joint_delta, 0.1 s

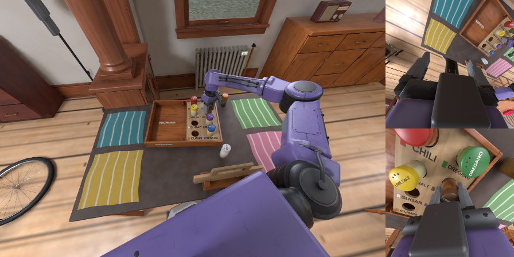R joints 95 56 73 85 -59 -92 41, 557 -343 76, 0 0 -100, 26 -97 0, 39. L joints 144 -3 25 27 60 -164 90, 536 149 541, 0 0 -100, 0 -100 0, 94. Torso joints 734. Base. Head -25 55. Camera 116 -31 639, 52 -24 -82, -42 -91 0

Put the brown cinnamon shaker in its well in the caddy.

R495498498498494510496495 L501500500501499501499500 B500500500 E500500
